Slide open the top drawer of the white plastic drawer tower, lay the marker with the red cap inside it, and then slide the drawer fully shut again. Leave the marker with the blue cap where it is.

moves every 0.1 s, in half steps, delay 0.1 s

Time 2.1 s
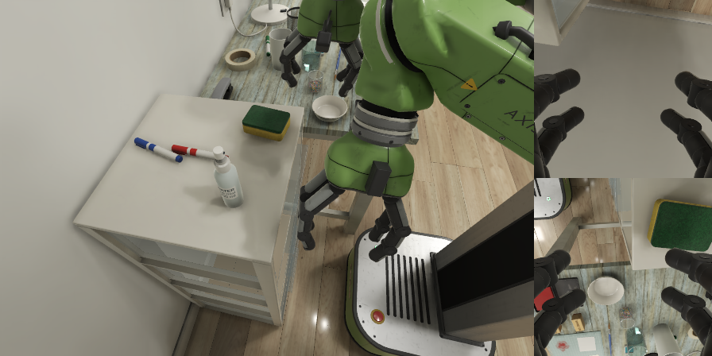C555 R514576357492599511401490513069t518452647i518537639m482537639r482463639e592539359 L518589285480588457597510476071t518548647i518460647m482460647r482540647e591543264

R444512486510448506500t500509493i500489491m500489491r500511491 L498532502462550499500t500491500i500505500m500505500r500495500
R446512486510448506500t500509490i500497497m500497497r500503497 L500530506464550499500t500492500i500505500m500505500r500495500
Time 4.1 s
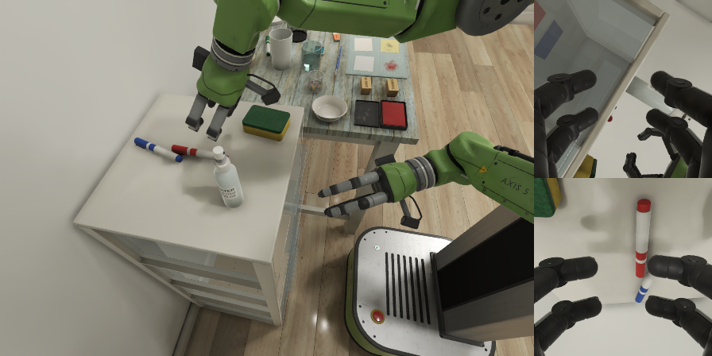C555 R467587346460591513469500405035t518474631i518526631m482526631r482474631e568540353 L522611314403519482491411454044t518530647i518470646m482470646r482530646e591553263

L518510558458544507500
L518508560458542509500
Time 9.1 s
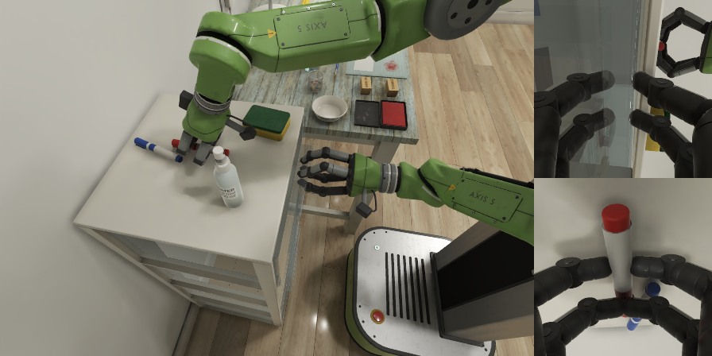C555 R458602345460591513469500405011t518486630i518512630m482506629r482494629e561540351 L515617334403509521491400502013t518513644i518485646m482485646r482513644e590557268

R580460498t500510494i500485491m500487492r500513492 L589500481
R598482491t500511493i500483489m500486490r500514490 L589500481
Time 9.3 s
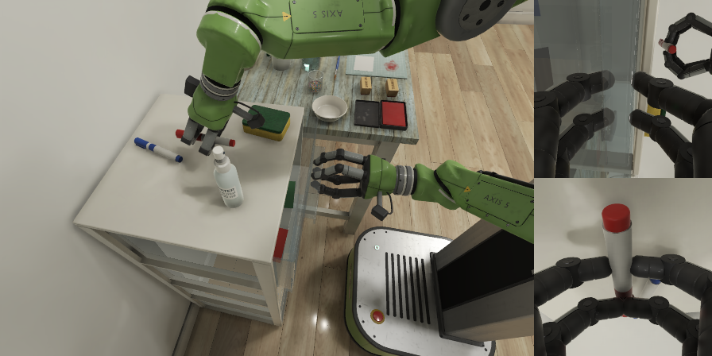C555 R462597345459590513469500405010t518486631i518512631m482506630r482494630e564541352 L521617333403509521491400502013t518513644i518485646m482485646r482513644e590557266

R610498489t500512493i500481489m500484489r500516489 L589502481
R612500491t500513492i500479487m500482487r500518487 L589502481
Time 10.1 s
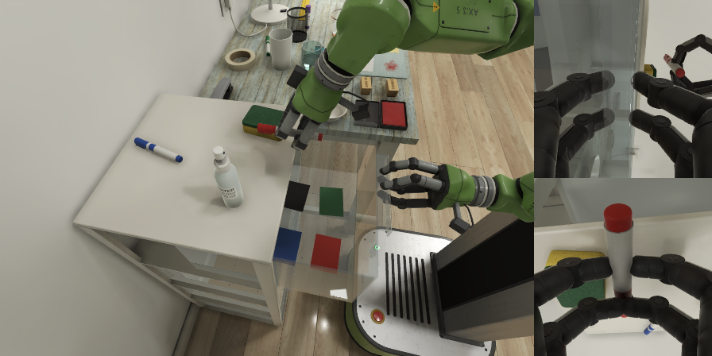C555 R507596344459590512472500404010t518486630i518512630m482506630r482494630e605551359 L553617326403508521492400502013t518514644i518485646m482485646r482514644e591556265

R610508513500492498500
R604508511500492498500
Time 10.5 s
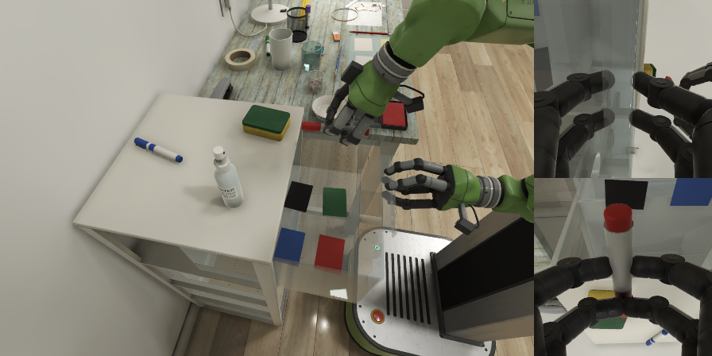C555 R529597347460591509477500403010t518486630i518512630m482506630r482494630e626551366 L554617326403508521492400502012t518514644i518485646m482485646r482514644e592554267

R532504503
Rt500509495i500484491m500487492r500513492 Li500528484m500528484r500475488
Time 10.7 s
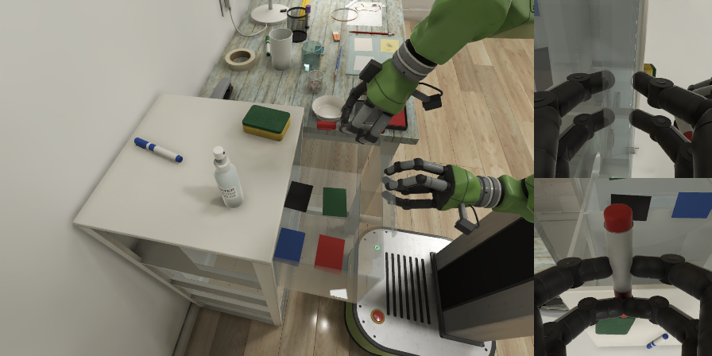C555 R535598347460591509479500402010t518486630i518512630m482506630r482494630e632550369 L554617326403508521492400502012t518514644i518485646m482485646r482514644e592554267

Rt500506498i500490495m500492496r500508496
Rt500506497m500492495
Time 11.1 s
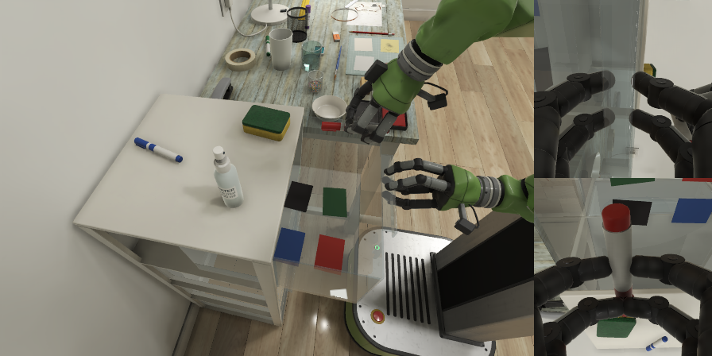C555 R536598348460591509479500402011t518486631i518512631m482506630r482494630e633550369 L554617326403508521492400502012t518514644i518486645m482486645r482514644e592554267

hold
R500500498
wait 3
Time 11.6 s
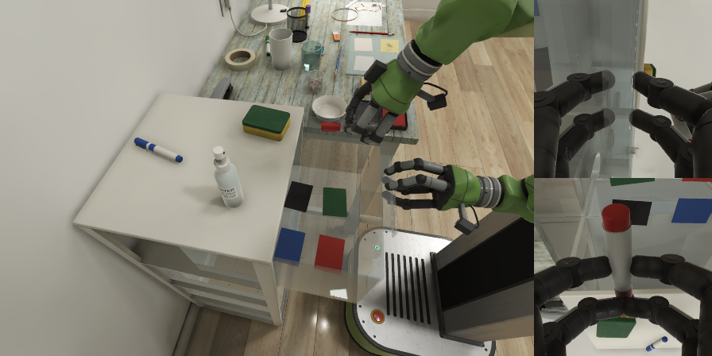C555 R536598347460591509479500402011t518486631i518512631m482506630r482494630e633550369 L554617326403508521492400502012t518514644i518486645m482486645r482514644e592554267

R490522500e494516496
R478548503e486528490
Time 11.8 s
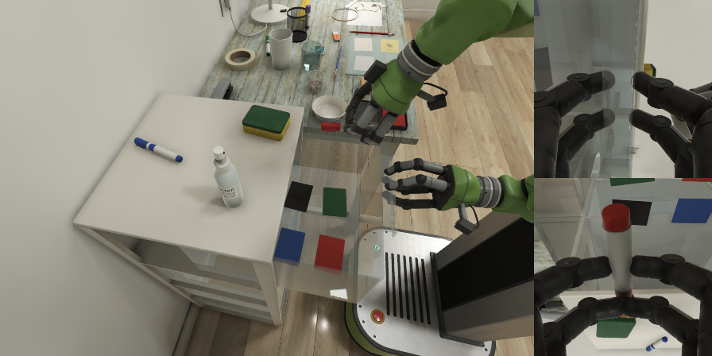C555 R536598347460591508479500402011t518486631i518512631m482506630r482494630e633550369 L554617326403508521492400502012t518514644i518486645m482486645r482514644e592554267

R466568507 Le498492498
R458574507t500508495i500488493m500490494r500510494
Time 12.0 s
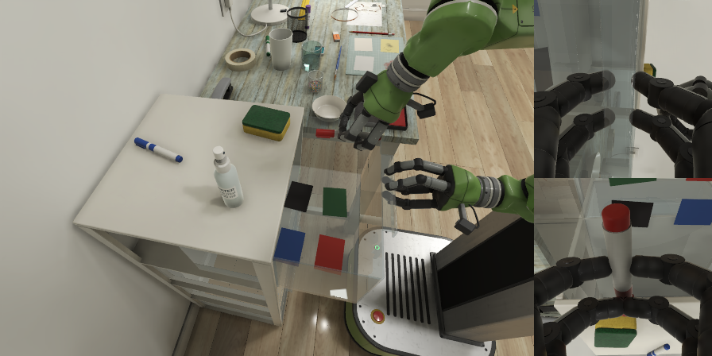C555 R532607348460591509479500402011t518486631i518512631m482506630r482494630e630554367 L554617326403508521492400502012t518514645i518486645m482486645r482514644e592555266

R452578509500500502500t500509494i500486492m500488492r500512492
R450576509t500511493i500484490m500486491r500514491
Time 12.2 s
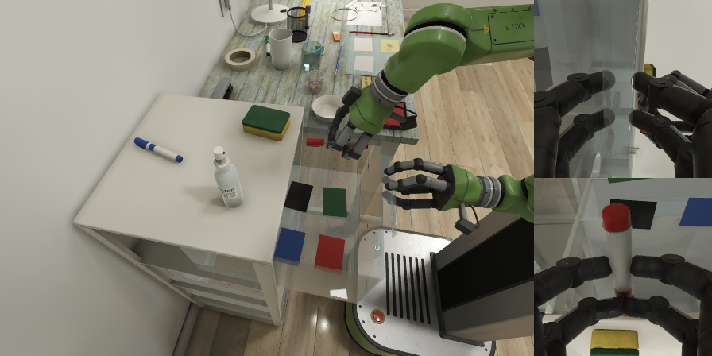C555 R527615349460591509479500402010t518486631i518512631m482506630r482494630e626556365 L554617326403508521492400502012t518514645i518486645m482486645r482514644e592554267

R446574512t500512493i500482489m500485489r500515489
R444572512t500513492i500480487m500483488r500517488
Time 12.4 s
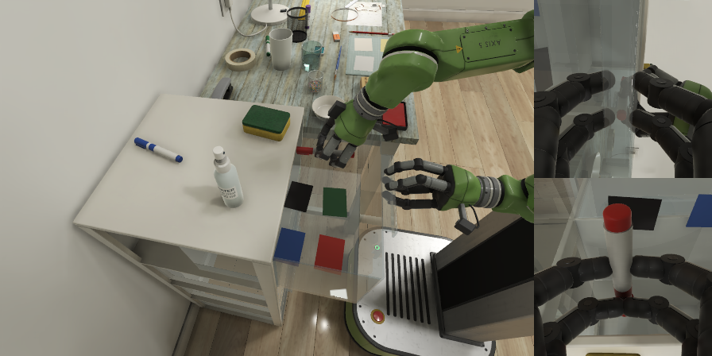C555 R523621350460591509479500402010t518486630i518512631m482506630r482494630e623558364 L554617326403508521492400502012t518514645i518486645m482486645r482514644e592554267

R450576509m500482487r500518487
R456580509
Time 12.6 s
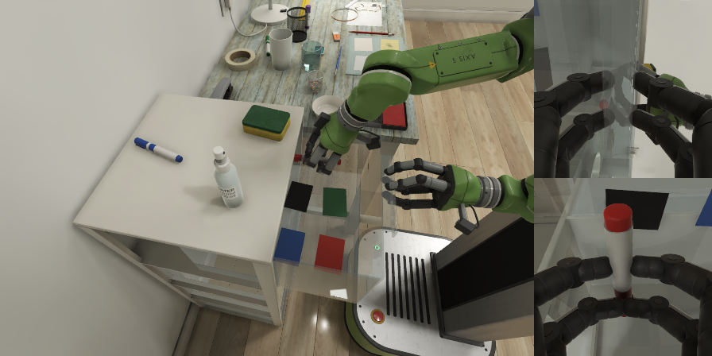C555 R517629352460591509479500402010t518486630i518512631m482506630r482494630e618560363 L554617326403508521492400502012t518514645i518486645m482486645r482514644e592554267

R464584509 Li500528484m500528484r500476489
R470584507
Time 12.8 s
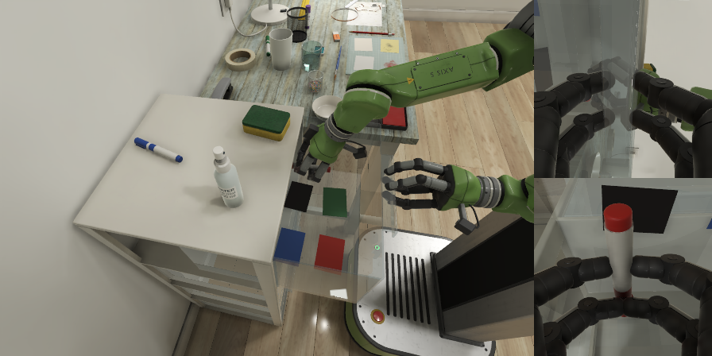C555 R512638353460591509479500402010t518486630i518512631m482506630r482494630e612562361 L554617326403508521492400502012t518514645i518486645m482486645r482514644e592554267

R476582505
R480576503
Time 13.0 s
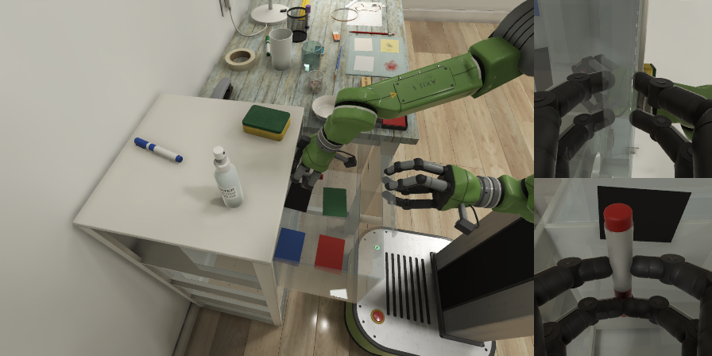C555 R509647353460591509479500402010t518486630i518512631m482506630r482494630e607563360 L554617326403508521492400502012t518514645i518486645m482486645r482514644e592554267

R486560502
R492544500
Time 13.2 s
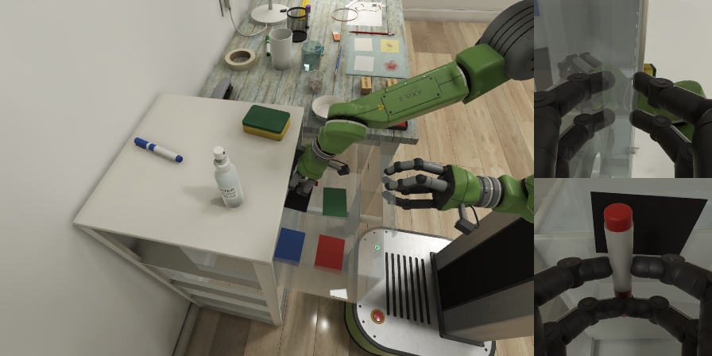C555 R507656354460591509479500402010t518486630i518512631m482506630r482494630e600565359 L554617326403508521492400502012t518514645i518486645m482486645r482514644e592554267

R494532500
R496526500
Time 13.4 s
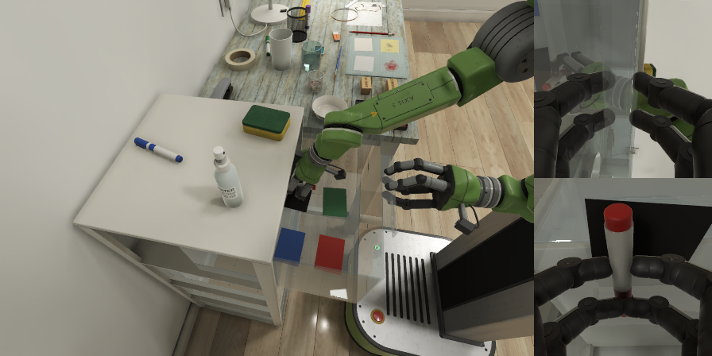C555 R506659354460591509479500402010t518486630i518512631m482506630r482494630e599565359 L554617326403508521492400502012t518514645i518486645m482486645r482514644e592554267

R498514500
Rt500511493i500482488m500484489r500516489
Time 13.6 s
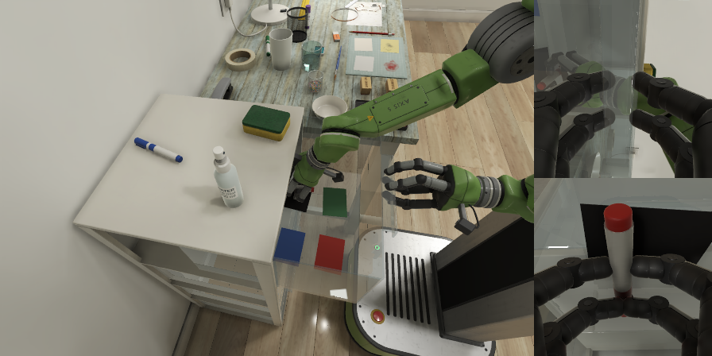C555 R506661354460591509479500402010t518486630i518512631m482506630r482494630e597565359 L554617326403508521492400502012t518514645i518486645m482486645r482514644e592554267

Rt500507496i500487493m500490494r500510494
Rt500506497i500490495m500492495r500508495
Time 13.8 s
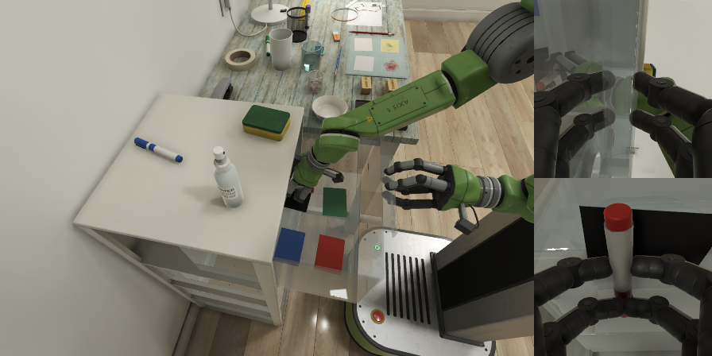C555 R505661354460591509479500402010t518486630i518512631m482506630r482494630e596565359 L554617326403508521492400502012t518514645i518486645m482486645r482514644e592554267

Rt500505497i500492496m500494496r500506496
Rt500502499i500497499m500498499r500502499
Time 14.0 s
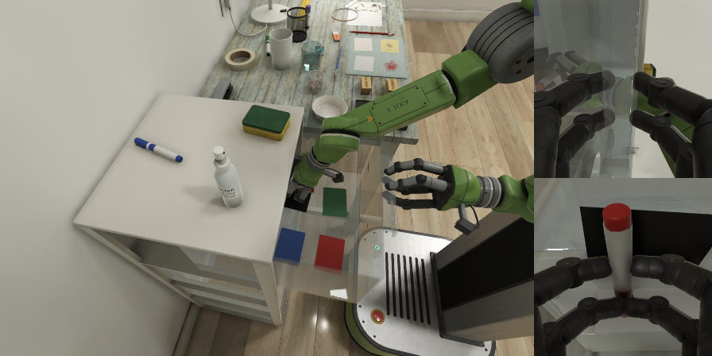C555 R506661354460591509479500402010t518486631i518512631m482506630r482494630e596565359 L554617326403508521492400502012t518514645i518486645m482486645r482514644e592554267

Rt500500499i500500499m500501500r500499500
R502496500t500499500i500501500
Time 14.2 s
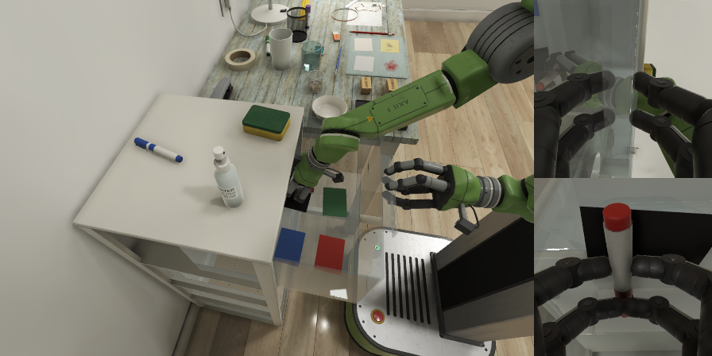C555 R505661354460591509479500402012t518485631i518513631m482506630r482494630e596565359 L554617326403508521492400502012t518514645i518486645m482486645r482514644e592554267

R502490500t500499500i500501500m500502500r500498500
R506470498t500498500i500502500m500502500r500498500
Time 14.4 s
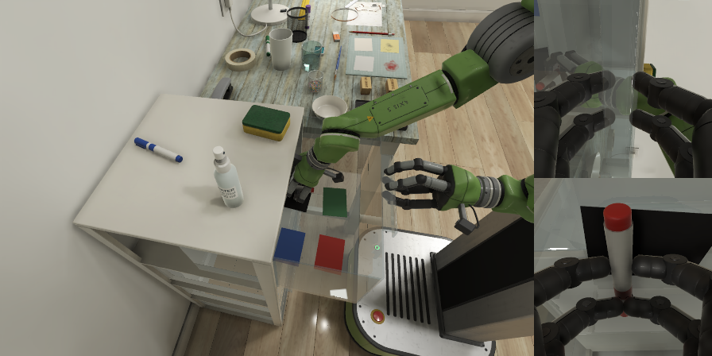C555 R506661354460591509479500402014t518484631i518514631m482507630r482493630e596565359 L554617326403508521492400502012t518514645i518486645m482486645r482514644e592554267

R514448496t500495499i500505499m500507500r500493500
R524424495t500490500i500510499m500514500r500486500
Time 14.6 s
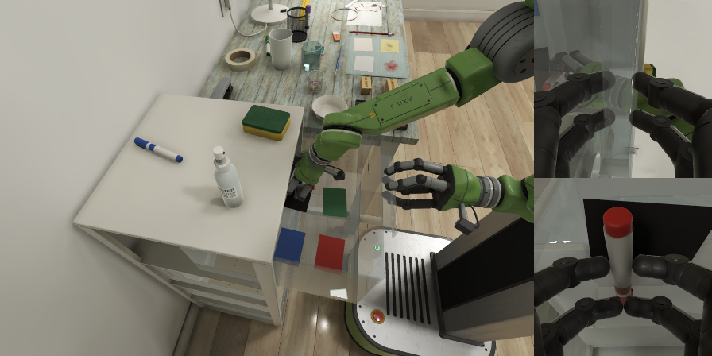C555 R507656354460591509479500402018t518482631i518516631m482510630r482490630e600565359 L554617326403508521492400502012t518514645i518486645m482486645r482514644e592554267

R528408493t500494500i500507500m500513500r500487500
R532402491t500498500
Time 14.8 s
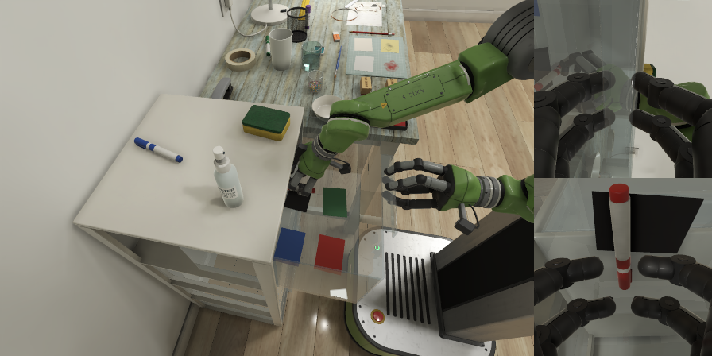C555 R509649353460591508479500402028t518477631i518521630m482517630r482483630e603564360 L554617326403508521492400502012t518514645i518486645m482486645r482514644e592554267

R538402491i500501500
R546404491 Li500529484m500529484r500476490
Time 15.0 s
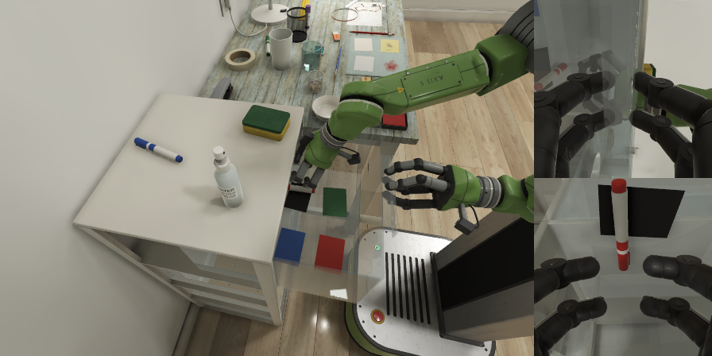C555 R512639353459591508479500402030t518476631i518523631m482522630r482478630e610563361 L554617326403508521492400502012t518514645i518486645m482486645r482514644e592554267

R554408488
R562414486
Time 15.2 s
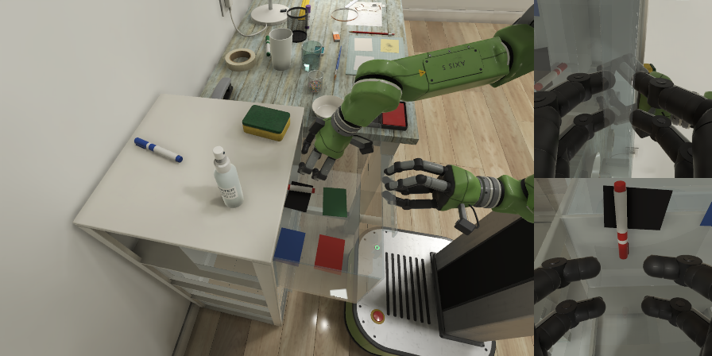C555 R517628352459591508479500402030t518477630i518523631m482522630r482477630e616561362 L554617326403508521492400502012t518514645i518486645m482486645r482514645e592554267

R564416484 L498500500
R560412486 L474500505
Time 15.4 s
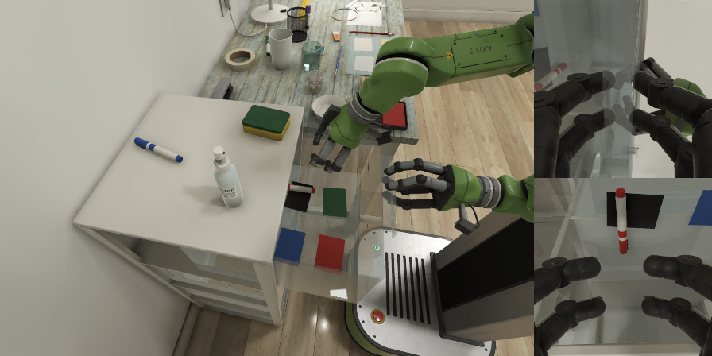C555 R524620350459591509479500402030t518477630i518523631m482523630r482477630e622559364 L554617326403508521492400502012t518514645i518486645m482486645r482514645e592554267

R552406488 L444500512
R540406491 L418498518
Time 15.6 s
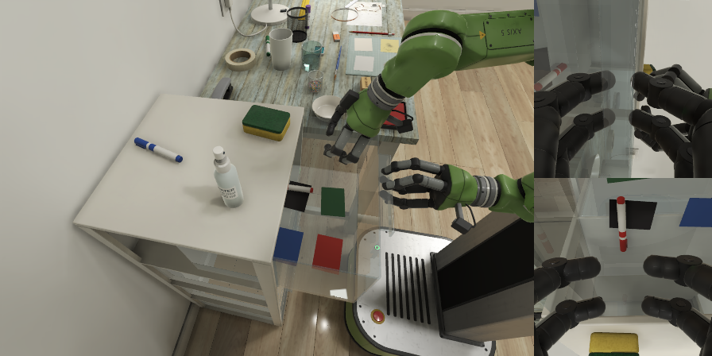C555 R530610349459591509479500402030t518477630i518523631m482523630r482477630e627556366 L551617327403508521492400502012t518513644i518486645m482486645r482513644e592554267

R530412493 L405498521
R520430495 L399498523t500484493i500529483m500529483r500479491
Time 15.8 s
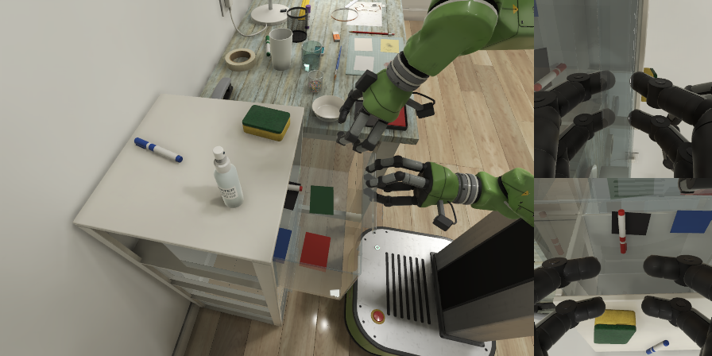C555 R534600348459591509479500402030t518477630i518523631m482523630r482477630e631554368 L543616328403508521492400502011t518512644i518486645m482486645r482512644e591555265

R514450496 L399498523
R508474498e496500502 L401496521e500498498
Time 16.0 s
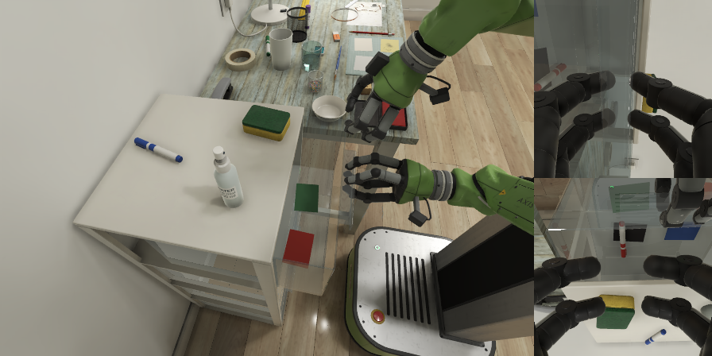C555 R536593347459591508479500402030t518477630i518523631m482523630r482477630e632552369 L532616331403508521492400502011t518512644i518486645m482486645r482512644e591556265

L405496521e497496518
L418496518
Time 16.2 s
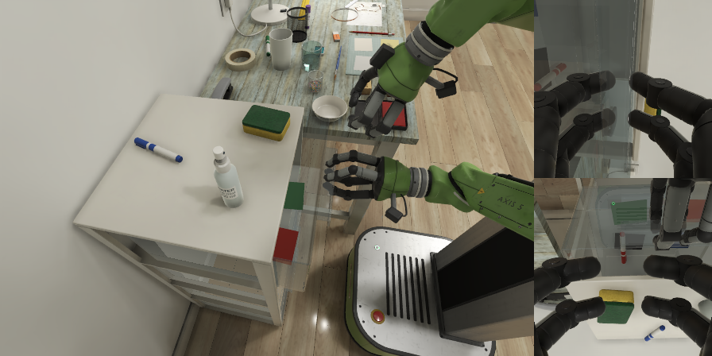C555 R537591347459591509479500402030t518477630i518523631m482523630r482477630e632551369 L523616333403508521492400502010t518512643i518486645m482486645r482512644e591556266

L436496514
L456496509t500485494r500480493
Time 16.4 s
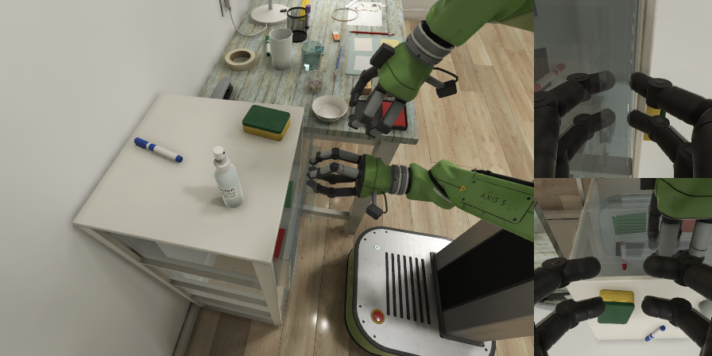C555 R537591347460591509479500402030t518477630i518523631m482523630r482477630e632551369 L515616334403508521492400502010t518512643i518486645m482486645r482512643e590556269

L468496507
L474496507
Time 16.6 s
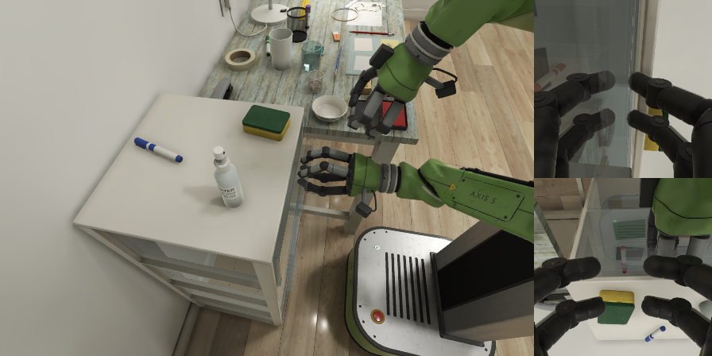C555 R536591347460591509479500402030t518477630i518523631m482523630r482477630e632552369 L511616335403508521492400502010t518511643i518486645m482486645r482512644e589557270

L476496505
L484496504
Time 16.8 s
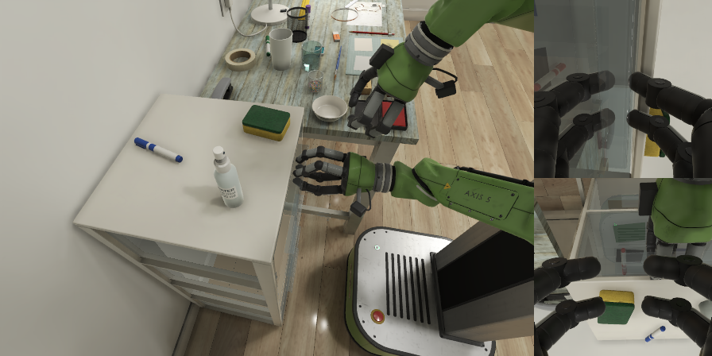C555 R536591347460591509479500402030t518477630i518523631m482523630r482477630e632551369 L509616336403508521492400502010t518511643i518486645m482486645r482511644e588557271

hold
Lr500485495
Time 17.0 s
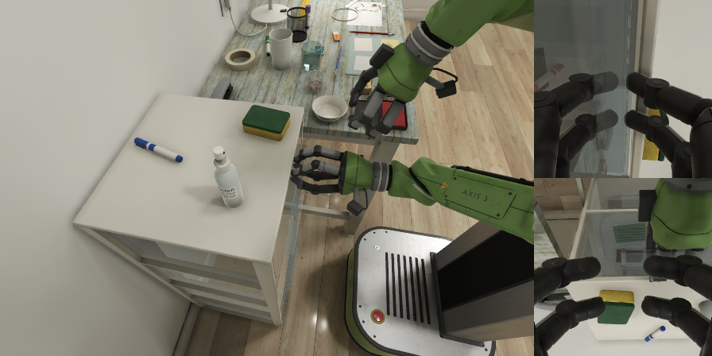C555 R537591347460591509479500402030t518477630i518523631m482523630r482477630e632551369 L508616336403508521493400502005t518509643i518488643m482488643r482509643e588557271

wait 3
R498500500
hold
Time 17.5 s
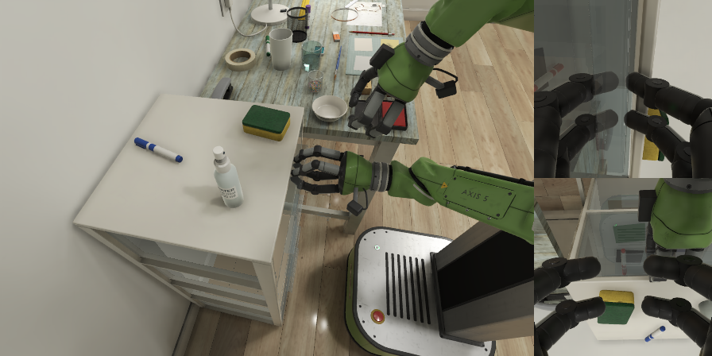C555 R537591347460591509479500402030t518477630i518523631m482523630r482477630e632551369 L508616336403507521493400502005t518509643i518488643m482488643r482509643e588557271

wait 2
L498502500t500494498i500514494m500514494r500492498
L502506500t500499500i500501500m500501500r500499500
L504508500t500501500i500499500m500499500r500501500
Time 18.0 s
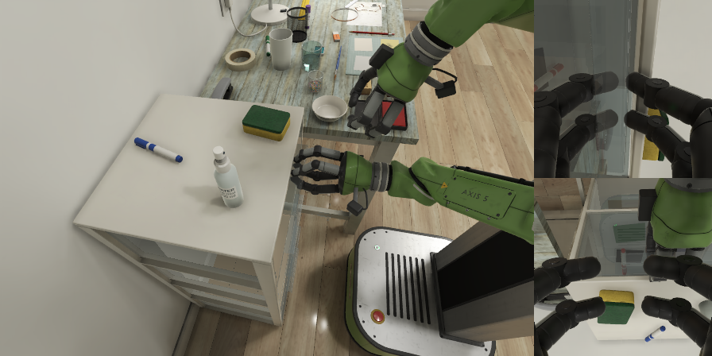C555 R536591347460591509479500402030t518477630i518523631m482523630r482477630e631552369 L508616336403507521493400502005t518509643i518488643m482488643r482509643e588557272

L504510500t500501500r500501500
L506512498t500502500i500500499m500500499r500501500
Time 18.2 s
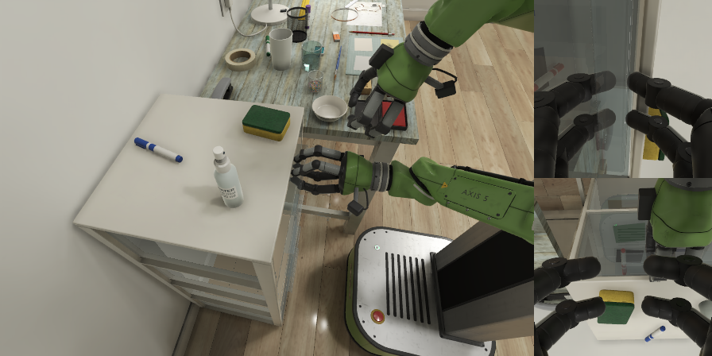C555 R536591347460591509479500402030t518477630i518523631m482523630r482477630e631552369 L508616336403508521492400501009t518511643i518486644m482486644r482511643e588557272

L508512498t500502500i500499499m500499499r500501500
L508512498t500510501i500490501m500490501r500511501
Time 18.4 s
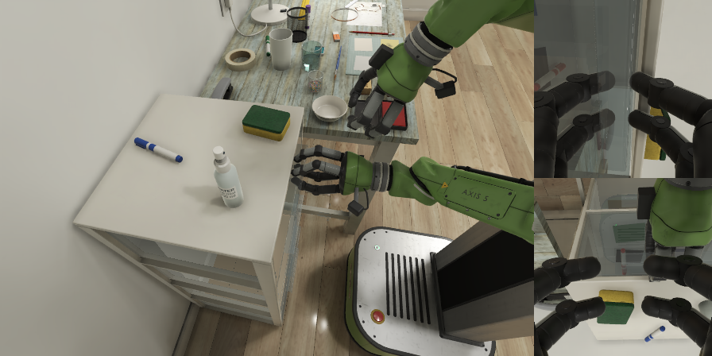C555 R536591347460591509479500402030t518477630i518523631m482523630r482477630e631552369 L508616336403508521492400501012t519513643i518485644m482485644r482513644e588557272

L510508496t500519502i500480502m500480502r500519502
L526504493t500526502i500477502m500477502r500526501
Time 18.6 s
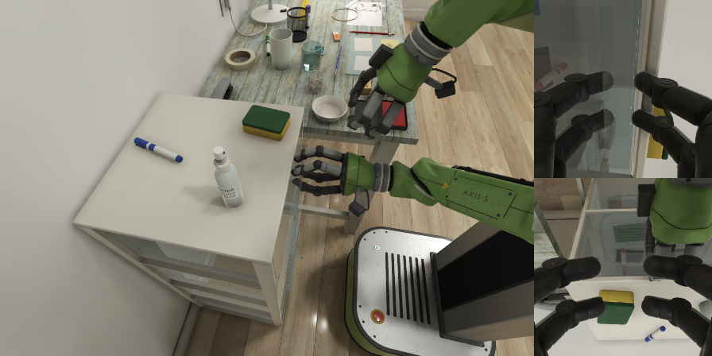C555 R536591347460591509479500402030t518477630i518523631m482523630r482477630e631552369 L509617336403509521491400502019t519518644i518483644m482483644r482518645e588557272

L542500491t500517501i500485501m500486501r500517501
L558496486t500505501i500494501r500506501
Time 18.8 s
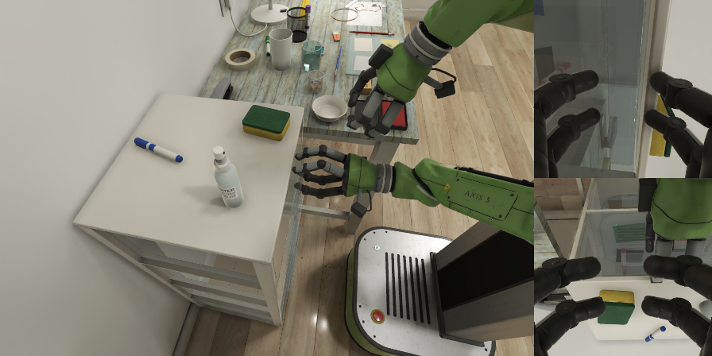C555 R536592347460591509479500402030t518477630i518523631m482523630r482477630e631552369 L511618336403510521490400502049t519533646i518468646m482468646r482532646e589557271

L566488484
L568484484
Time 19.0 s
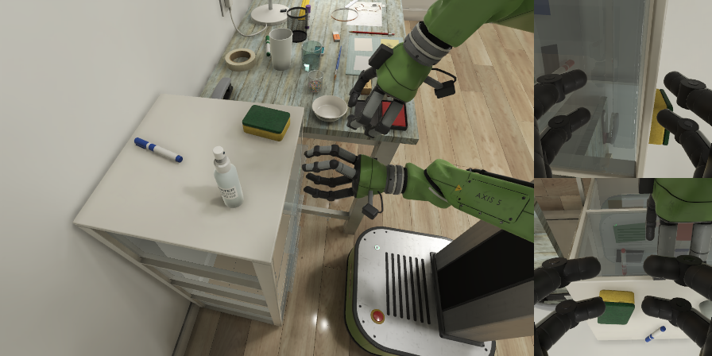C555 R536591347460591509479500402030t518477630i518523631m482523630r482477630e631552369 L517618334403510521490401502062t519540646i518462646m482463646r482540646e590557268

L566482484t500499500r500499500
L554484488
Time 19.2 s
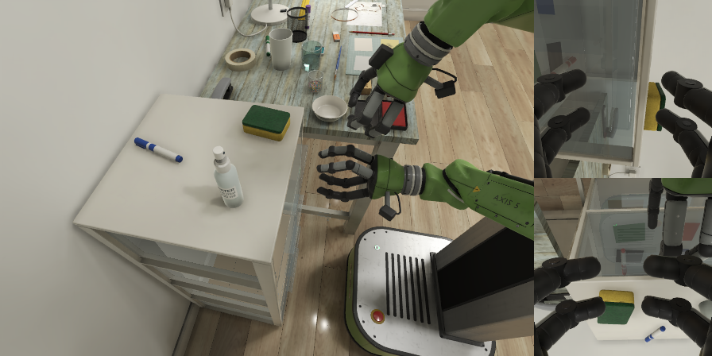C555 R536591347460591509479500402030t518477630i518523631m482523630r482477630e631552369 L524616333403510521490401502061t519539647i518462647m482463646r482538647e591555265

L538488491
L520494495
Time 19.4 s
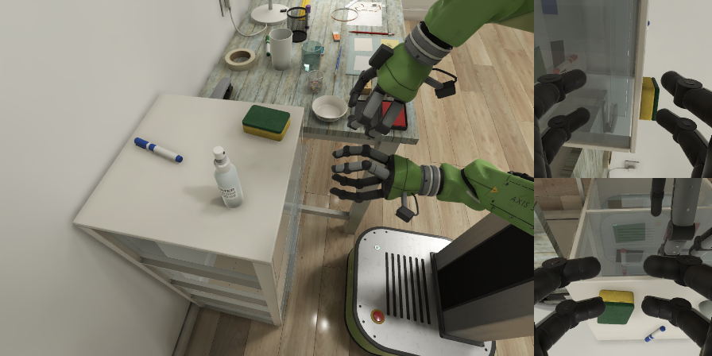C555 R536591347460591509479500402030t518477630i518523631m482523630r482477630e631552369 L530614331403510521490401502060t519538647i518462647m482463646r482538647e591554262

hold
L500498500
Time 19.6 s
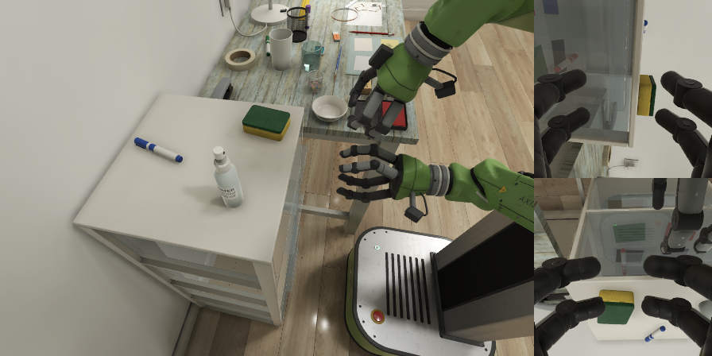C555 R536591347460591509479500402030t518477630i518523631m482523630r482477630e631552369 L532614331403510521490401502060t519538647i518462647m482463646r482538647e591554262

hold
hold
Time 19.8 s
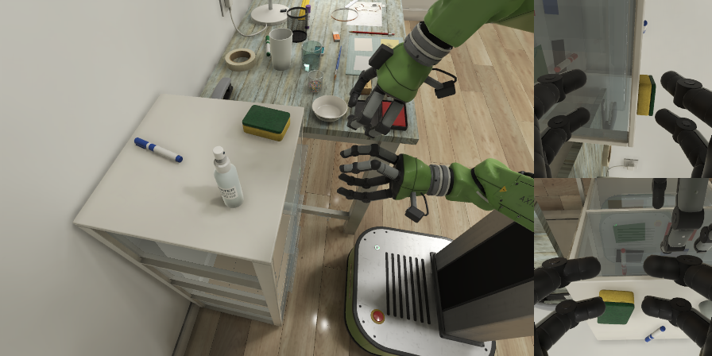C555 R536591347460591509479500402030t518477630i518523631m482523630r482477630e631552369 L532614331403510521490401502060t519538647i518462647m482463646r482538647e591554262

hold
hold
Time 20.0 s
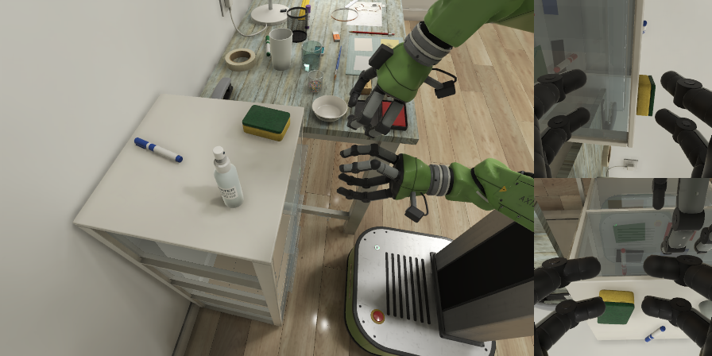C555 R536591347460591509479500402030t518477630i518523631m482523630r482477630e631552369 L532613331403510521490401502060t519538647i518462647m482463646r482538647e591554262

hold
hold
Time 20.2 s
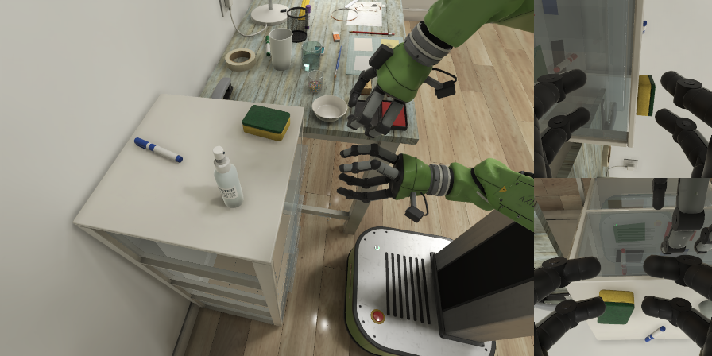C555 R536591347460591509479500402030t518477630i518523631m482523630r482477630e631552369 L532613331403510521490401502060t519538647i518462647m482463646r482538647e591554262

hold
hold
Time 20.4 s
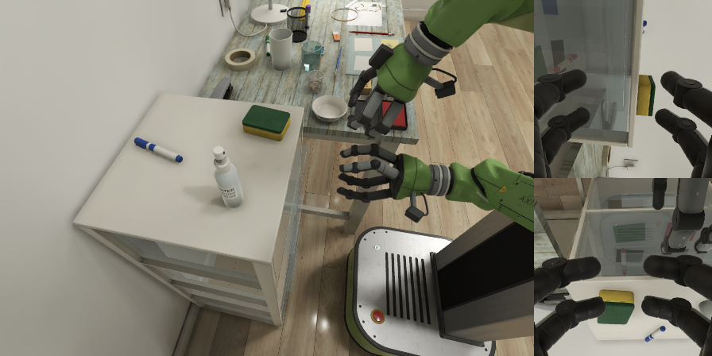C555 R536591347460591509479500402030t518477630i518523631m482523630r482477630e631552369 L532613331403510521490401502060t519538647i518462647m482463646r482538647e591554262

done
